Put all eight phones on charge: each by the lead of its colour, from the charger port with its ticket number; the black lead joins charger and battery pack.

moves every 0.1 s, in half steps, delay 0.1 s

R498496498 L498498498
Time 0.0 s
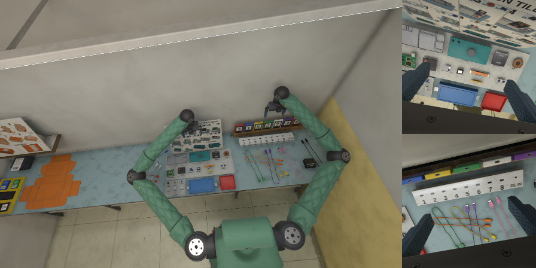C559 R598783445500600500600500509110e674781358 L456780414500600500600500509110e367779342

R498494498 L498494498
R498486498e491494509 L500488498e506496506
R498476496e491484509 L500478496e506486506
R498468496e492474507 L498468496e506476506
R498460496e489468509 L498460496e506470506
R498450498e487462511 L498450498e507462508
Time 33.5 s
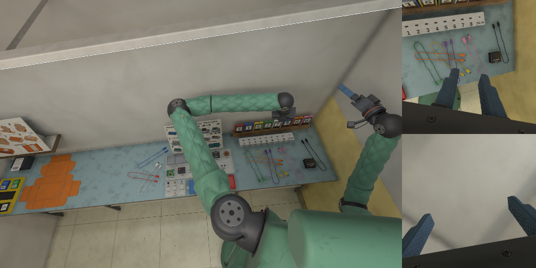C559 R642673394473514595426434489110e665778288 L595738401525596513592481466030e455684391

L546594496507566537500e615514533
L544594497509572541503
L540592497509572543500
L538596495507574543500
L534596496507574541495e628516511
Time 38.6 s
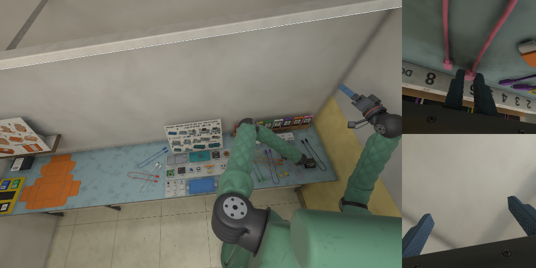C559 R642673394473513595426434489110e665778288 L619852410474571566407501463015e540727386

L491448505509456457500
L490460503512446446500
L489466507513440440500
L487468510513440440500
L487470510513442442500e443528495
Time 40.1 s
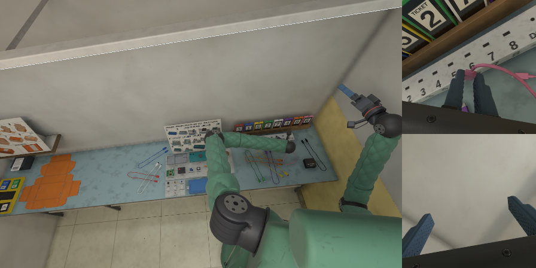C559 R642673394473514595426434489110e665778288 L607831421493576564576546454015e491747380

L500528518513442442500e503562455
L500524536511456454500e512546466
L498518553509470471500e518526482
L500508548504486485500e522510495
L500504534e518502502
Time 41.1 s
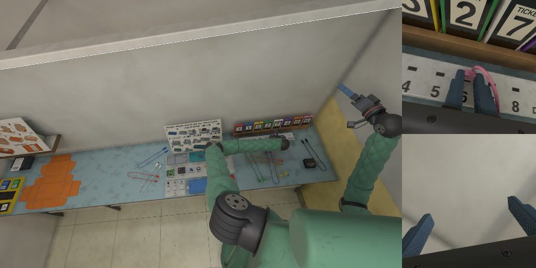C559 R642673394473513595426434489110e665778288 L606840436497571571600499506015e490760371

hold
L502496498
L504496498
hold
hold
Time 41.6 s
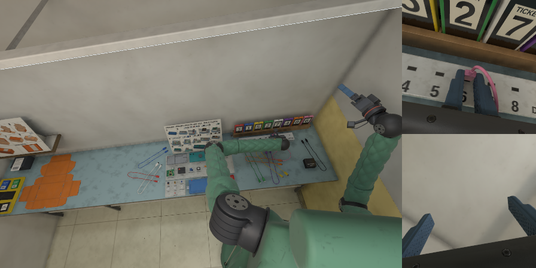C559 R642673394473514595426434489110e665778288 L606840436497571571600499506015e491760371

hold
hold
L500498498502500498500
L498500498
L498502498502500500500
L500504498
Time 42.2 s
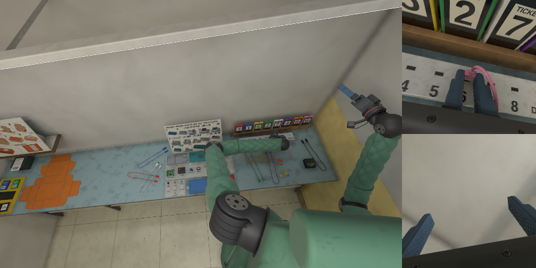C559 R642673394473513595426434489110e665778288 L606840436497570571600498506015e490760370

L502506498
L500508498
L500510498
L500514500
L500516500
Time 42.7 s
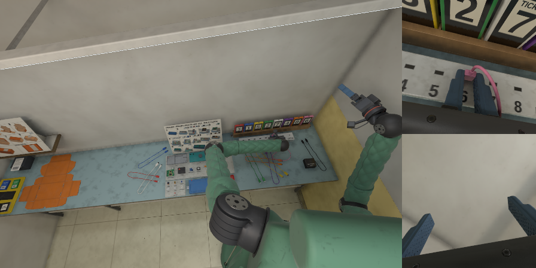C559 R642673394473513595426434489110e665778288 L606842436497570572600498506015e491761370

L500516500
L500510500
hold
L500504500
L500496498
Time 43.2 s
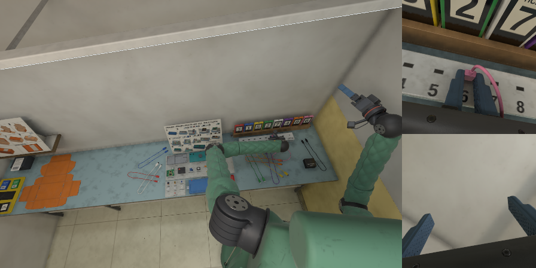C559 R642673394473513595426434489110e665778288 L606844436497569572600498506015e492762369

hold
hold
hold
hold
L502496498500500500514
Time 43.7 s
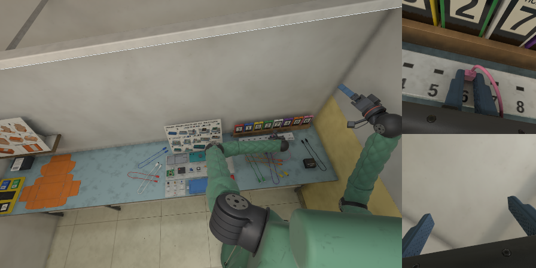C559 R642673394473514595426434489110e665778288 L606844436497570572600498506015e491762369

L502496498500500500513
hold
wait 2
L500496496
hold
hold
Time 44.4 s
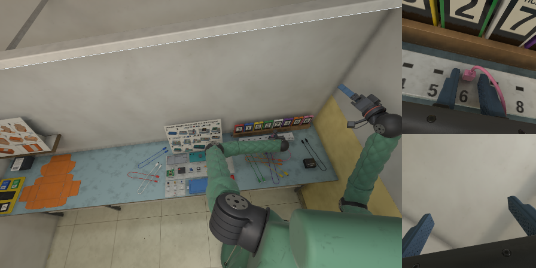C559 R642673394473514595426434489110e665778288 L606844436497570571600498506028e491762369

hold
L503486488e513496505
L505476475500500502500e509494507
L513466460499508510500e511490511
L520464451496520521503
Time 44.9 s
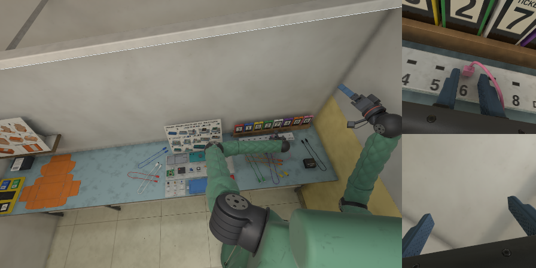C559 R642673394473514595426434489110e665778288 L606841433497570572600498506028e491761370

L523466455492536537503
L522474463488550552503
L522480469487560560495e541448541
L519484474487560560500e547444541
L521484475487560560500e553446538
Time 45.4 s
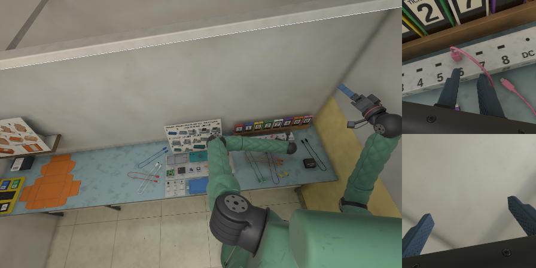C559 R642673394473513595426434489110e665778288 L612834422496574567585538463026e495752377

L521486473487558560500e558450533
L521486473485560562500
L523486475485558560500
L525486473487560560503
L523486475487558560500e575454517
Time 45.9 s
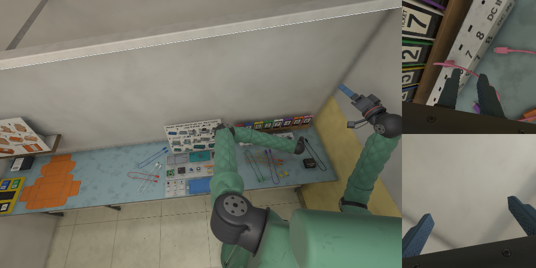C559 R642673394473513595426434489110e665778288 L618831416489578562529562427026e508738386

L523488475487558562500e580452515
L523490475487558560494e580456511
L523492473487560560500
L523492475487558560500
L523498473487558560500
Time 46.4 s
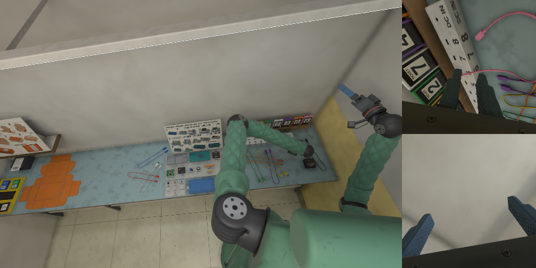C559 R642673394473513595426434489110e665778288 L625829409479576562446544428023e526725391

L523502473487558558500
L521510475488550550500e577484485
L519520478491540541500e572492481
L514524484495524525500e550512480
L507524489497512512500e528522483
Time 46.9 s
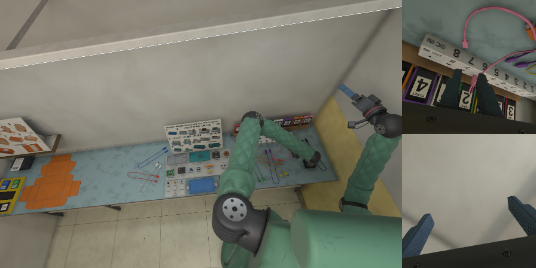C559 R643673394473513595426434489110e665778288 L631833403474571566408503460023e545717389

L498514496
hold
hold
hold
hold
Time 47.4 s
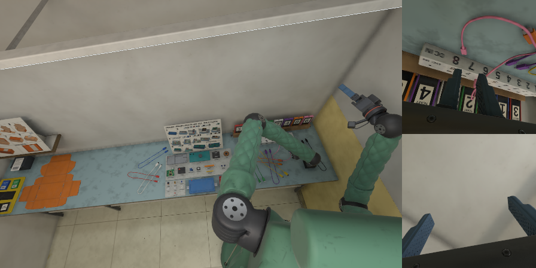C559 R642673394473513595426434489110e665778288 L631836403473570566407500463023e548719387

hold
hold
L496498498
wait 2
L498496500
hold
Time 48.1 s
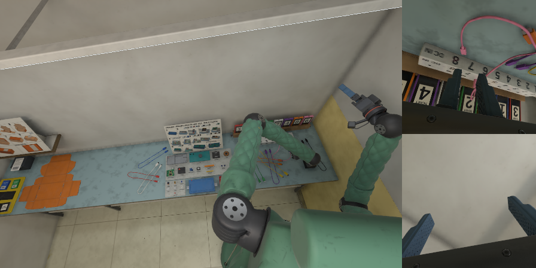C559 R643673394473513595426434489110e665778288 L631836403473571566407500463023e548719387

L497500504500498500500
L496508515500496500500
L493520529500488500500
L489530542500478498500
L488538548500472498500
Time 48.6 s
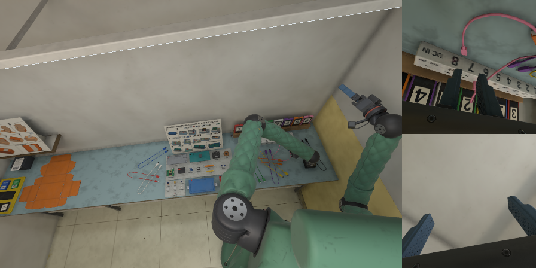C559 R643673394473513595426434489110e665778288 L630839408469571564410500456023e548721386

L488540548500474500500
L489544544500480500500
L492542535
L495536523e525532475
L493526513
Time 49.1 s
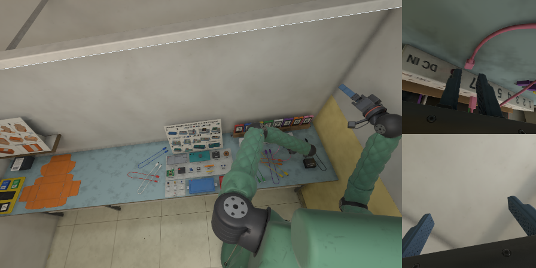C559 R643673394473513595426434489110e665778288 L628850419459571557419500442023e551732380

L497514504
hold
hold
L498496498500500500477
hold
hold
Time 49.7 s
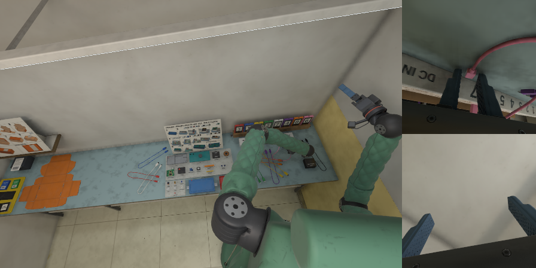C559 R643673394473513595426434489110e665778288 L628855421459571557419500442023e553734379

hold
hold
hold
L498484498
L500468500
L504446502503496494500
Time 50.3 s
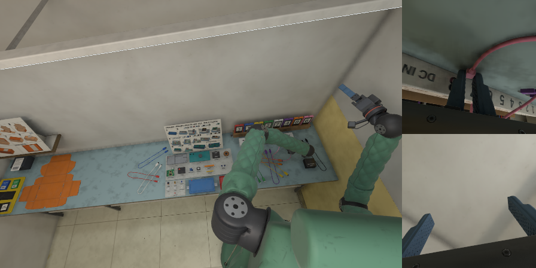C559 R643673394473513595426434489110e665778288 L628854421459571557419500442011e552734379

L506428503505488487500
L515416508509472473500e486468520
L521420510515456460500e484478514
L526432513518448451500e481494508
L530442513518446446500e481502506
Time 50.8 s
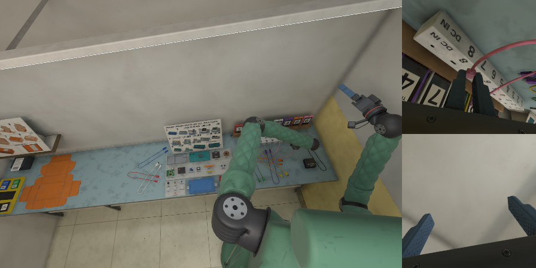C559 R642673394473513595426434489110e665778288 L631836422462574555433519428011e546724386

L534448516520446445500
L540450517520446445500
L542458517520446445500
L549458520522444445500
L551464520520444445500
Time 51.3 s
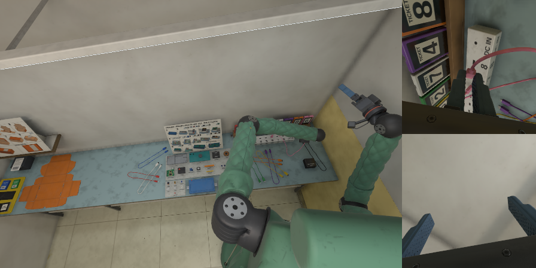C559 R642673394473513595426434489110e665778288 L641823427473581552488551415011e540725387

L553468520520446445500e526522483
L555468524521446443500
L555468524522446445500
L553472526520444445500
L556470528520446445500
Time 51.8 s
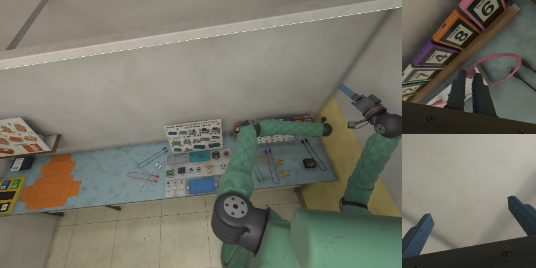C559 R643673394473513595426434489110e665778288 L657814434488580558564551442011e543731384

L554472534521446443500e553522470
L553472538522446445500
L549474553520448449500
L544482563519456453500
L523500572512470468500
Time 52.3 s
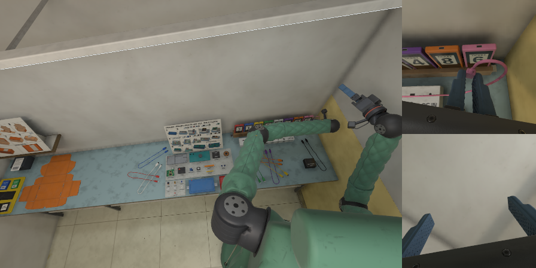C559 R643673394473513595426434489110e665778288 L672807445494573568599515492011e555736377

L502516570506486485500
L494524547e553494473
L493522523e546496476
hold
L496500498
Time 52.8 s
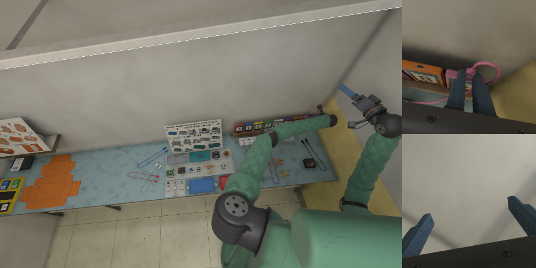C559 R643673394473513595426434489110e665778288 L675812460495570571600500507011e565737372

hold
hold
hold
hold
L496498500500500498500
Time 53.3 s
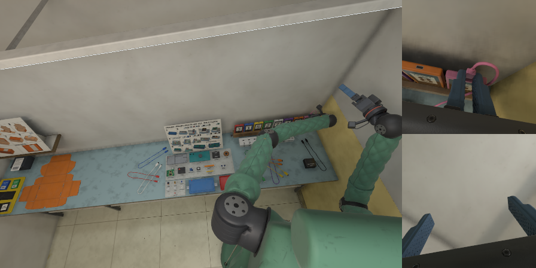C559 R643673394473513595426434489110e665778288 L675813460495570571600500507011e565737371

L494498501
L494500501502502498500
L496502498
L496506498
L498508498
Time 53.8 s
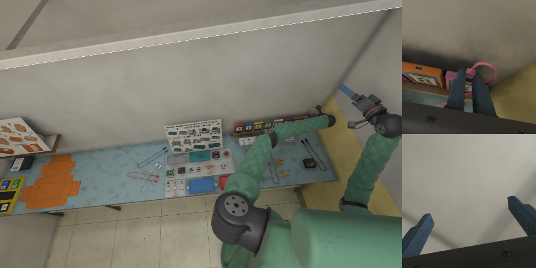C559 R643673394473513595426434489110e665778288 L674814460496570572600499506011e564738371

L496508498
L496510498
L496512498
L496516498
hold
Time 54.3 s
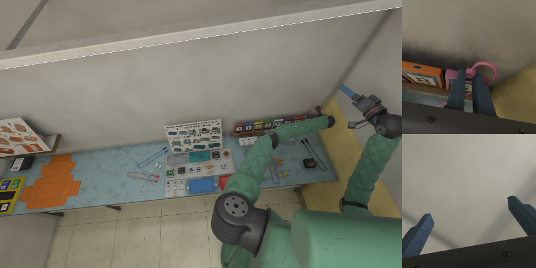C559 R643673394473513595426434489110e665778288 L675815460496569572600499506011e566738370

hold
L496502497
L496496497
L496494498
hold
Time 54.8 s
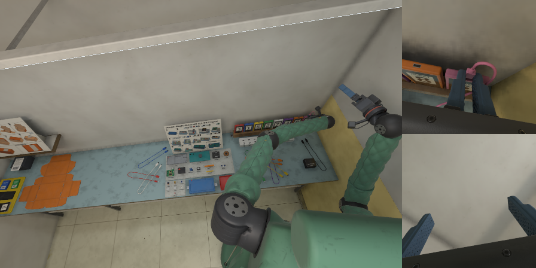C559 R643673394473513595426434489110e665778288 L675816460496569572600499506011e566739370

hold
hold
L496494497500500500514
L496494497500500500513
hold
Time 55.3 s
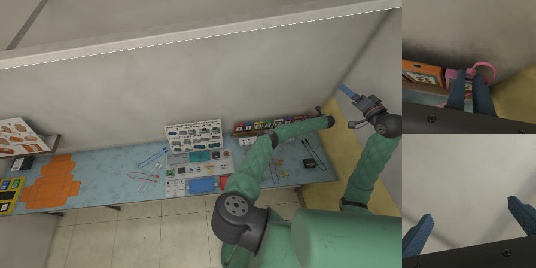C559 R643673394473513595426434489110e665778288 L674816460496570572600499506011e565738370

hold
hold
L498496498
hold
hold
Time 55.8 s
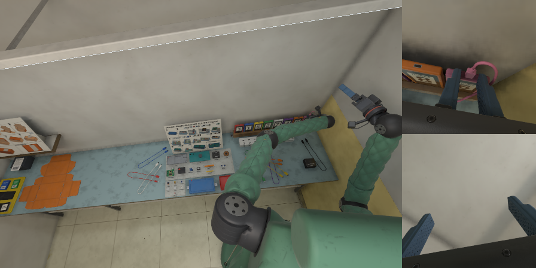C559 R643673394473513595426434489110e665778288 L674816460496570572600499506024e565738370

hold
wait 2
L497488488
L497480474
L500474450
L497472428498502500503e487504506
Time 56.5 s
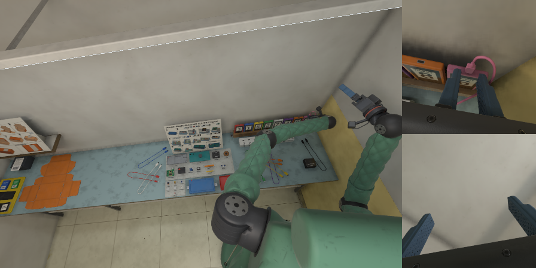C559 R643673394473513595426434489110e665778288 L675814458497570572600499506024e563739371

L487482409496508502503e471510512
L472496401493514507495e451518512
L456508399489522509500e435524514
L444508406485530512500e424518517
L436512407482536514500e418510520
